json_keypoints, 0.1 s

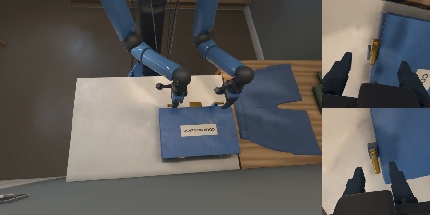R 457 97 145, 9 0 -100, 100 0 9, 42. L 457 364 145, 11 0 -99, 99 0 11, 78. Base. Camera 751 -47 947, -31 9 -95, 6 100 7
{"right": {"points": [446.5, 97.0, 264.4, 426.6, 96.4, 142.1, 488.0, 96.7, 147.7]}, "left": {"points": [443.8, 363.2, 264.1, 505.3, 363.7, 150.0, 408.0, 363.6, 139.5]}, "base": [0.0, 0.0, 0.000]}

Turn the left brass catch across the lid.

{"right": {"points": [452.3, 96.3, 253.4, 432.0, 96.1, 132.2, 485.6, 96.3, 135.1]}, "left": {"points": [449.1, 363.8, 253.2, 503.1, 363.9, 136.6, 411.5, 363.7, 130.3]}, "base": [0.0, -0.1, 0.000]}
